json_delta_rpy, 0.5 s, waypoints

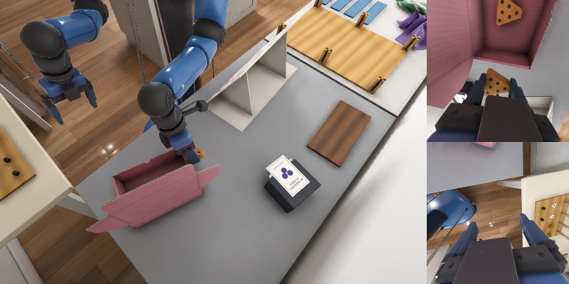R 449 -150 190, 18 -13 -98, 83 -52 22, 94. L 498 209 144, 5 27 -96, -83 -53 -19, 51. Base. Camera 764 327 748, -46 -9 -89, -19 98 0

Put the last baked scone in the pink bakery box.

{"right": {"position": {"x": 0.4, "y": 0.0, "z": -0.3}}, "left": {"position": {"x": 42.4, "y": -46.5, "z": -36.9}, "rotation": {"roll": -12.8, "pitch": 4.5, "yaw": 3.7}, "grip": 0.52}}
